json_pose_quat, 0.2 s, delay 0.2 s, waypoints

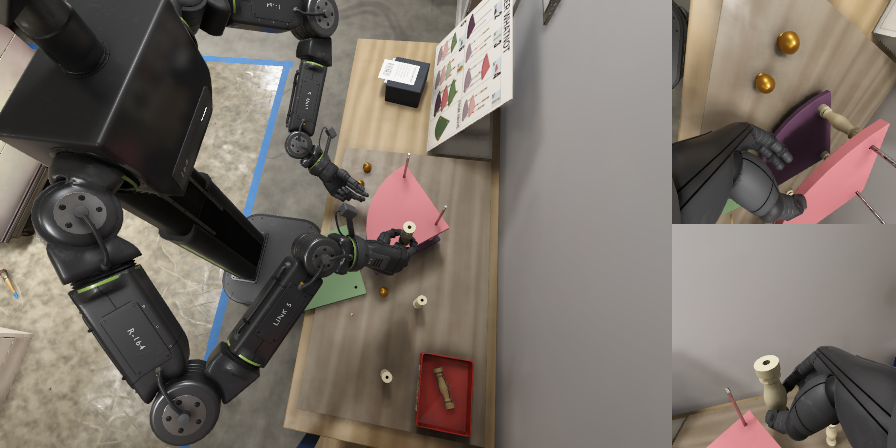R 537 -94 286, 35 68 -64, 89 -45 0, 8, tips 13 24 104, 13 52 105, 6 37 53, -8 35 47, -18 35 43. L 426 63 129, 88 -46 10, -11 1 99, 35, tips 12 -15 104, 20 -63 106, 5 -63 105, -8 -34 55, -18 -33 50. Base. Camera 491 -308 941, -14 32 -94, 98 17 -8
{"right": {"position": [0.537, -0.094, 0.286], "rotation": [0.220, -0.772, -0.477, -0.360], "gripper": 0.008, "thumb": [0.013, 0.024, 0.104], "index": [0.013, 0.052, 0.105], "middle": [0.006, 0.037, 0.053], "ring": [-0.008, 0.035, 0.047], "little": [-0.018, 0.035, 0.043]}, "left": {"position": [0.426, 0.063, 0.129], "rotation": [0.625, 0.581, 0.337, 0.398], "gripper": 0.035, "thumb": [0.012, -0.015, 0.104], "index": [0.020, -0.063, 0.106], "middle": [0.005, -0.063, 0.105], "ring": [-0.008, -0.034, 0.055], "little": [-0.018, -0.033, 0.050]}, "base": [0.000, 0.000, 0.000]}

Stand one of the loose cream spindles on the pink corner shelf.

{"right": {"position": [0.530, -0.022, 0.309], "rotation": [0.232, -0.755, -0.503, -0.351], "gripper": 0.000, "thumb": [0.014, 0.035, 0.101], "index": [0.014, 0.042, 0.102], "ring": [-0.008, 0.034, 0.047], "little": [-0.018, 0.034, 0.044]}, "left": {"position": [0.425, 0.063, 0.129], "rotation": [0.623, 0.584, 0.341, 0.393], "gripper": 0.036, "thumb": [0.013, -0.015, 0.104], "index": [0.020, -0.064, 0.106], "middle": [0.005, -0.064, 0.105], "ring": [-0.008, -0.034, 0.054], "little": [-0.018, -0.033, 0.049]}, "base": [0.000, -0.001, 0.000]}
